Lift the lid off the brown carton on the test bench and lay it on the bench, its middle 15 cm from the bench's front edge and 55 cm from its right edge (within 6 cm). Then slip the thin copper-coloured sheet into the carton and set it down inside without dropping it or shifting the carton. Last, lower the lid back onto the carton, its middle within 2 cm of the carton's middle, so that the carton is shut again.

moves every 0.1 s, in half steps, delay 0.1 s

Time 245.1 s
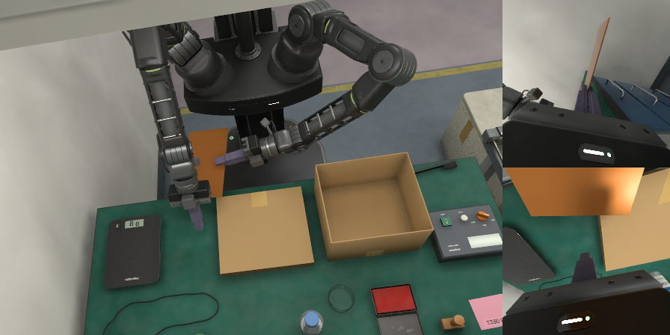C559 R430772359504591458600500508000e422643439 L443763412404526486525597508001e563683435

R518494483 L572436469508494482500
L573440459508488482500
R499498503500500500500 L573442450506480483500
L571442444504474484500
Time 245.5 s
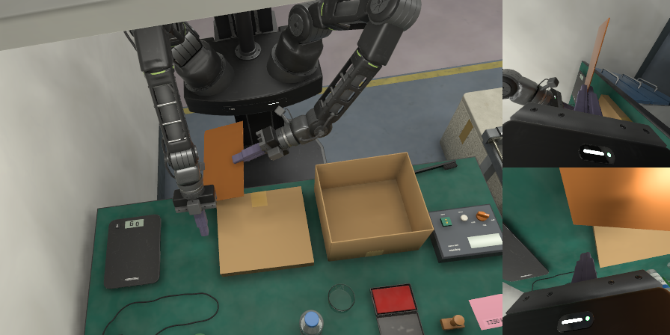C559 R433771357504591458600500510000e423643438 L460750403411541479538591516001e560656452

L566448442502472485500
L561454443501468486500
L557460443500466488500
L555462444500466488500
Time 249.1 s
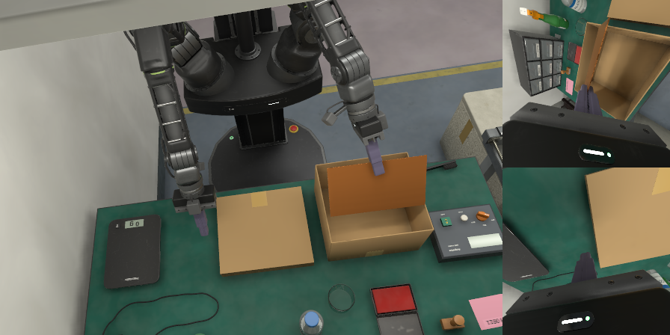C559 R433771357504591458600500510000e423643438 L551722373527580446492557582001e499632479

hold
L500510500
L501522497
L502538492502498499500
L502554487503498501500
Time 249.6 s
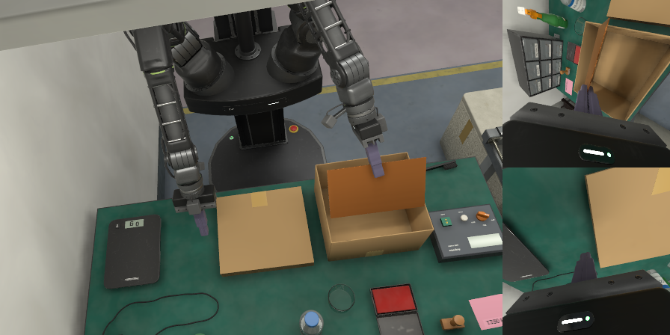C559 R433771357504591458600500510000e423643438 L551724372527580447493557582001e500632477

L503566482
L502572480501502502500
L501576478503502501500
L500576477
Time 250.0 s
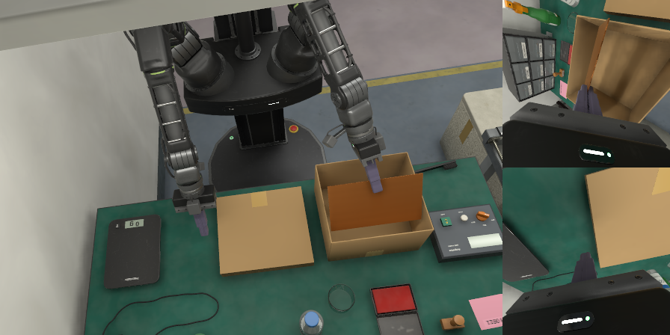C559 R433771357504591458600500510000e423643438 L552741367527582449492555583001e504636462

L500576477502500499500
L501572478
L500562481501500502500
L502550485
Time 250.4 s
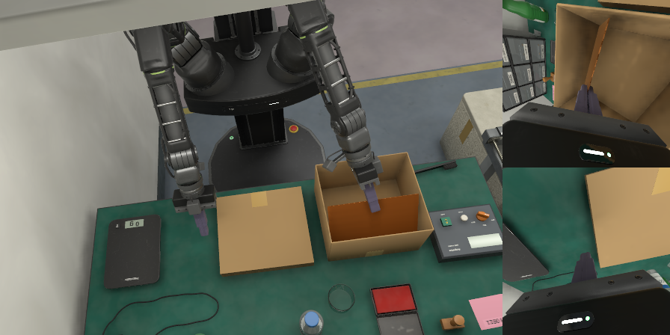C559 R433771357504591458600500510000e423643438 L552759362528582451492553584001e507643449

L501534490
L500520493500502500515
L500508496
hold
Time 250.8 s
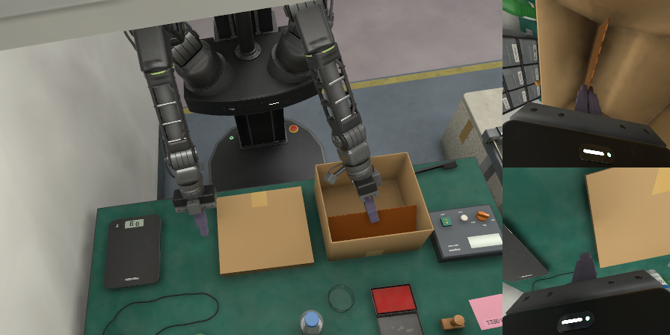C559 R433771357504591458600500510000e423643438 L552766359527583451492553584001e510646445

L499498503
hold
hold
L499498503500500500508
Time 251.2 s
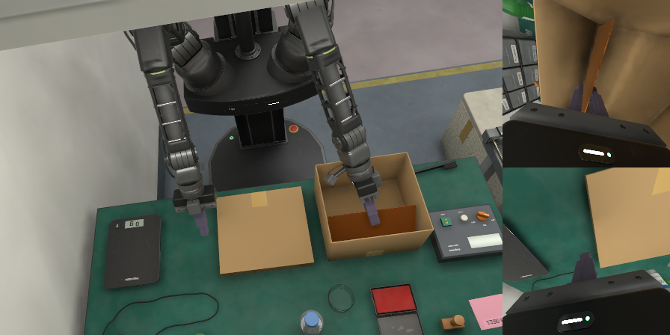C559 R433771357504591458600500510000e423643438 L552766359527583451492553584016e510646444

L498502504502502503500
L497506507504504507515
L499512510509506511500
L496516514511506514520
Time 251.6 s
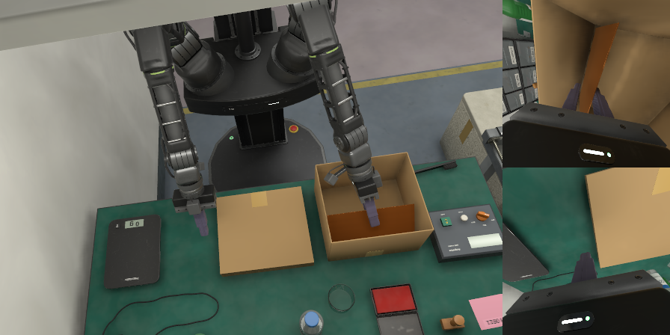C559 R433771357504591458600500510000e423643438 L552767360523585452492550586038e515646444

L495522515512506516500
L494526517515508517516
L494528517515508517500
L494532517515506517511
